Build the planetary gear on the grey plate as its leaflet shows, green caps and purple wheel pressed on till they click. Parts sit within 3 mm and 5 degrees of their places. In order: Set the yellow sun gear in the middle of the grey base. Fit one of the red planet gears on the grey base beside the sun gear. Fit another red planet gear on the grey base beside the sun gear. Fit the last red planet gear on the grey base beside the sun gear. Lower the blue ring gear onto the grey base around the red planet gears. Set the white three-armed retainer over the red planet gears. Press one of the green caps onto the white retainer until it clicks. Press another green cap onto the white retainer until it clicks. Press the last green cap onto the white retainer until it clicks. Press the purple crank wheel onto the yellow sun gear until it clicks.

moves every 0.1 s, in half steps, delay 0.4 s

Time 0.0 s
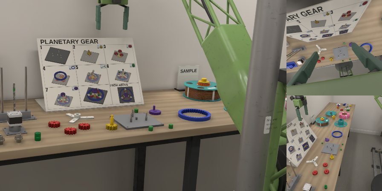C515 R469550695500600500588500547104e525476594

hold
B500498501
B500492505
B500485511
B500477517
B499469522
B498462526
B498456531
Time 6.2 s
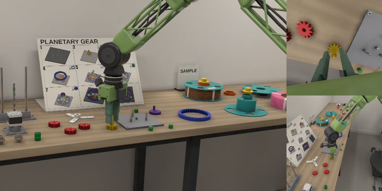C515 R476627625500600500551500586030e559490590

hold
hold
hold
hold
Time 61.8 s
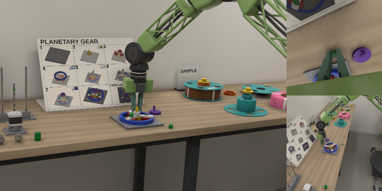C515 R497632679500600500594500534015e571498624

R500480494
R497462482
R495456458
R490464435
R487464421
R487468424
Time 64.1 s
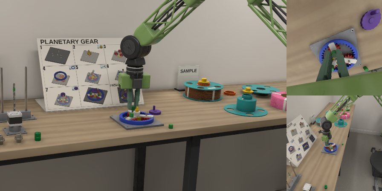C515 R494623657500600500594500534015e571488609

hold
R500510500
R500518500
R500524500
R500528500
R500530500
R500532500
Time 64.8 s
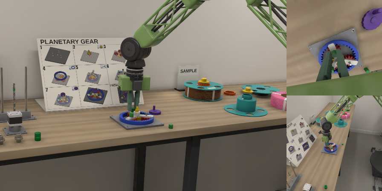C515 R494625657500600500594500534015e570489610

hold
hold
hold
R500516500
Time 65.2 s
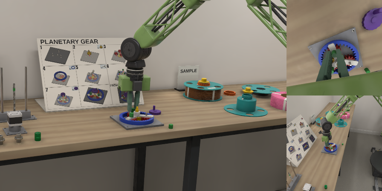C515 R494625657499600500594500534015e570489610

R500508500
R500500500
R500496500
R500494500
hold
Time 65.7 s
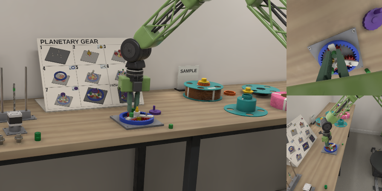C515 R494626657500600500594500534015e570489610

hold
R500494500500500500510
hold
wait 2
R500488500
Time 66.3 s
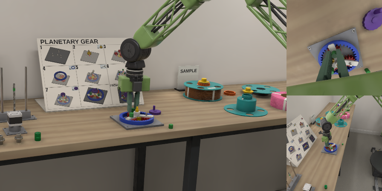C515 R494626657500600500594500534015e570489610

R500464500
R511444494500498500505
R529440483500494500500
R551460470500490500500
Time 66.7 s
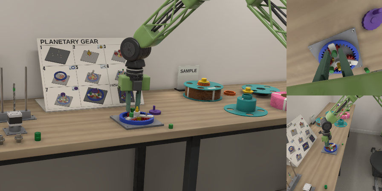C515 R494625657500600500594500534025e570489610

R571498459500486500500
R579524453500482500500
R583530451500482500500
R585530450499482499500
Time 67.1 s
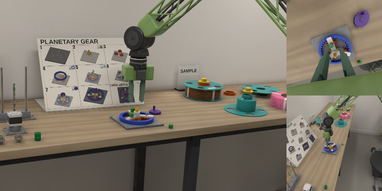C515 R498613654500600500593500537030e576482606

R583530451499482499500
R571532456501486499500
R551534470501490499500
R526528483499494499500
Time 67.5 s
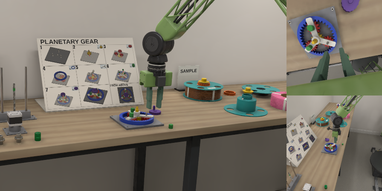C515 R515618644499600500587501549030e584473601

R510514495
R503504500
hold
hold
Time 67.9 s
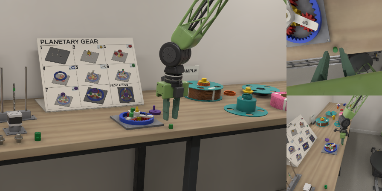C515 R529625636500600501582500557030e588469599

hold
R499512499
R499524499
R499528499
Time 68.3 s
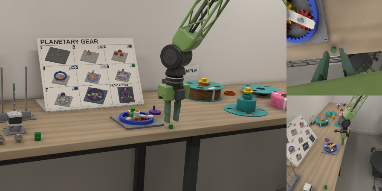C515 R529626635500600500582500557030e588469599

R500522500
R500516500
hold
R500502500
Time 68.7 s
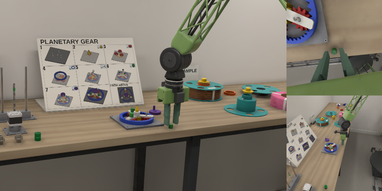C515 R529629635500600500582500557030e586471600

R499500501500500500470
hold
hold
hold
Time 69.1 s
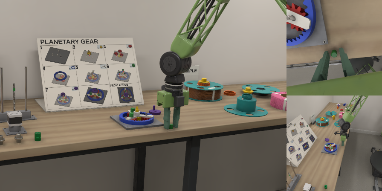C515 R529632635500600500582500557030e584473601

hold
hold
hold
hold
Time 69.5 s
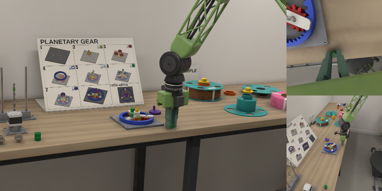C515 R529632635500600500582500557015e584473601

R493480505500498500500
R481460510500494500500
R458456524500486500500
R434464538500478500500
R423468544500474500500
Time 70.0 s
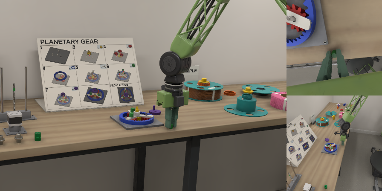C515 R529632635500600500582500557015e584473601

R425470543501474501500
R440488535501480501500
R462504522500488500500
R482508511500494500500
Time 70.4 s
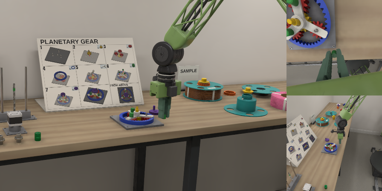C515 R520623640500600500576500565015e584472601

R495504503
hold
hold
hold
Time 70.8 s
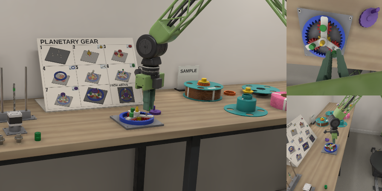C515 R507620648500600500565500576015e579478604

hold
R500504500
R500506500
R500508500
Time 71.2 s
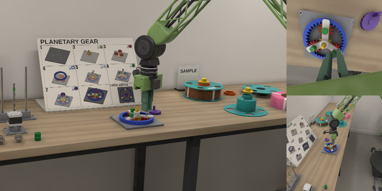C515 R507621648500600500564500577015e579479604

R500508500
R500510500
R500512500
R500512500
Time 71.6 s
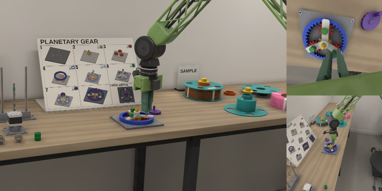C515 R507622648500600500564500576015e578479604

R500512500
hold
hold
R500504500
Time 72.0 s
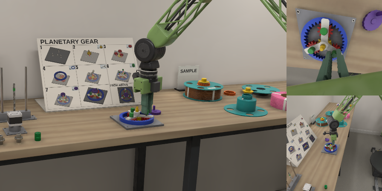C515 R507624648500600500564500576015e577480605

hold
R500510500
R500518500
R500524500
R500528500
R500530500
R500532500
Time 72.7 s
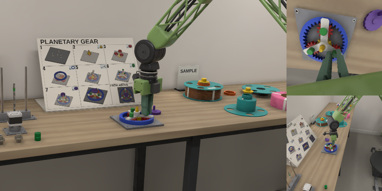C515 R507625648500600500564500576015e577480605

hold
hold
hold
R500516500
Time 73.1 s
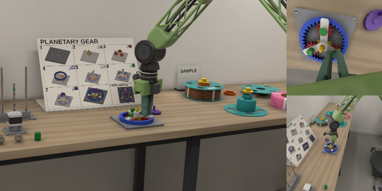C515 R507625648500600500564500576015e577481605

R500506500
R500500500
R500496500
R500494500
hold
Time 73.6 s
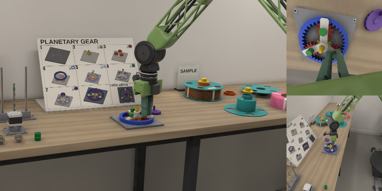C515 R507626648500600500564500577015e576481605

hold
R500494500500500500510
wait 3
R500490500
R500466500
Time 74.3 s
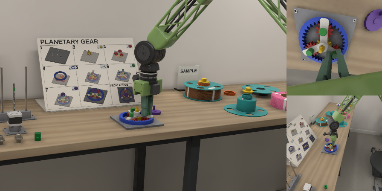C515 R507625648500600500565500576020e577481605

R501438501500498500500
R502420507500496500500
R507434528500490500534
R518476556500478500500
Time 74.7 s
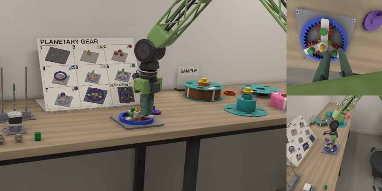C515 R507623648500600500564500576025e577480605

R523514577500470500500
R525526581500466500500
R525532581500466500500
R525532581500468500500
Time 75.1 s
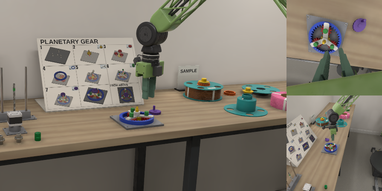C515 R508609652500600500560500580031e584474603

R520532568500472500500
R514534547500480500500
R507528525501488501500
R503514508
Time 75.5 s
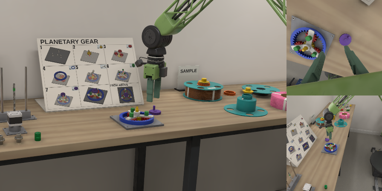C515 R513615670500600500538500593059e585479614

R501506501501500499500
R500502500
hold
hold
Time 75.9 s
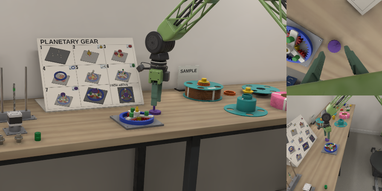C515 R516621679499600500525500597059e585484622

hold
R500518500500502500500
R500536500500504500500
R497546500500506500500
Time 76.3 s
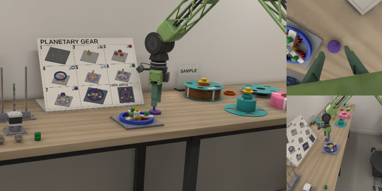C515 R516621679500600500525500597059e584484622

R497538500500506500500
R499524499
R500510500
hold
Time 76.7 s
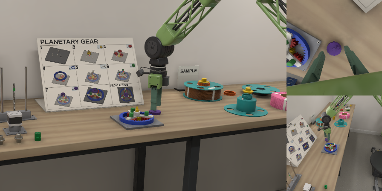C515 R516626679500600500527500596059e583486623

R500502500500500500460
R500500500500500500460
R500500500500500500460
R500500500500500500460
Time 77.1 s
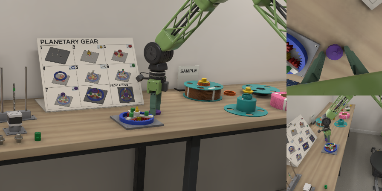C515 R516631679500600500529500596059e581489625

R500500500500500500490
R500498500500500500490
R500500500500500500490
R500500500
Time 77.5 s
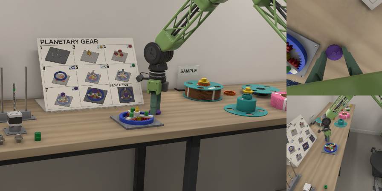C515 R516631679500600500529500596046e581489625

hold
hold
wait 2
R498472496500504500500
R495446490500512500500
